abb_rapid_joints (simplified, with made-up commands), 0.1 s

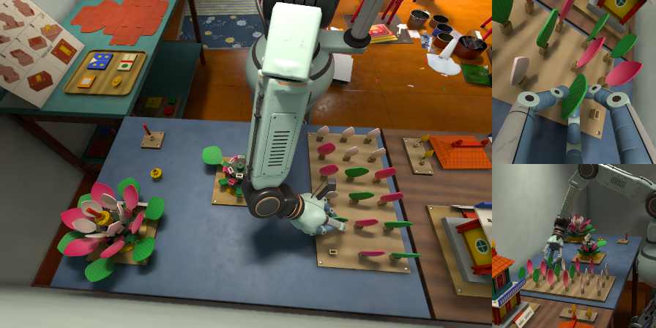R joints 9 52 93 63 60 -59, 500 105 55, 0 77 -64, 100 0 0, 17, tips 0 -17 147, 14 8 147, -14 8 147. Torso joints 280. Base. Camera 687 -99 652, -50 -5 -86, -7 100 -1
MoveAbsJ [9.2,52.5,93.3,63.0,59.8,-59.3], v10, fine, tool0;
g_MoveTo 16.9;
Set_thumb [0.0,-16.5,146.8];
Set_index [14.3,8.4,146.9];
Set_middle [-14.0,8.1,147.3];
Set_torso [279.9];
Set_base [0.0,0.0,0.0];

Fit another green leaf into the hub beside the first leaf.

MoveAbsJ [9.2,52.4,93.5,63.0,59.8,-59.5], v10, fine, tool0;
g_MoveTo 6.7;
Set_thumb [0.0,-11.5,146.8];
Set_index [9.4,5.4,146.9];
Set_middle [-8.1,5.1,146.8];
Set_base [0.0,-0.2,0.0];
